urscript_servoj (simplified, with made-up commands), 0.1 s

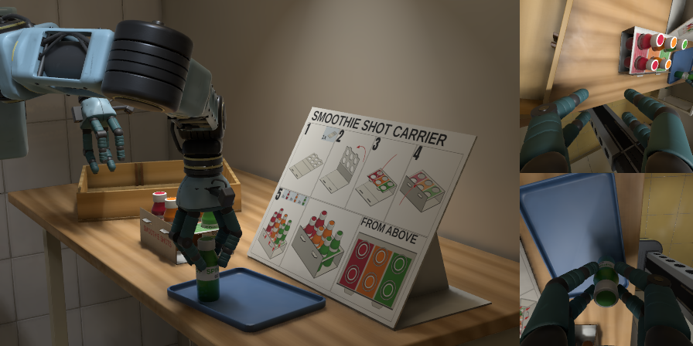R joints 101 76 -123 133 -104 72 59, 336 -267 73, 0 0 -100, -100 2 0, 20, tips 19 -17 132, 19 18 131, -19 18 131, -19 -19 131. L joints 100 88 -111 129 -74 64 -55, 354 230 145, 1 -47 -88, 1 -88 47, 47, tips 19 31 131, 19 -32 131, -19 -31 132, -19 31 131. Torso joints 803. Base. Camera -201 -1397 471, 48 85 -21, 87 -49 -3
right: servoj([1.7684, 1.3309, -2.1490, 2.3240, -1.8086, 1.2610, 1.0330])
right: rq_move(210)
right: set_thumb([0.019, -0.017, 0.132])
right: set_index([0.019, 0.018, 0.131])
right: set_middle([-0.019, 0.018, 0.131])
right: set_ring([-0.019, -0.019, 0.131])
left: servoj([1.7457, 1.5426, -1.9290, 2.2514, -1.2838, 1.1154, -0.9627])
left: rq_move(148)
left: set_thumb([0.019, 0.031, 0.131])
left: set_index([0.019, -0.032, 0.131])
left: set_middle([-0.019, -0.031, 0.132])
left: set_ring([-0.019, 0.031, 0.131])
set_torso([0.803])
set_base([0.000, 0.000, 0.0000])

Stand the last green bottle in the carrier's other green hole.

right: rq_move(230)
right: set_thumb([0.019, -0.013, 0.131])
right: set_index([0.019, 0.013, 0.131])
right: set_middle([-0.019, 0.014, 0.131])
right: set_ring([-0.019, -0.013, 0.131])
left: set_index([0.019, -0.031, 0.131])
left: set_middle([-0.019, -0.032, 0.131])
set_base([0.000, 0.000, 0.0002])
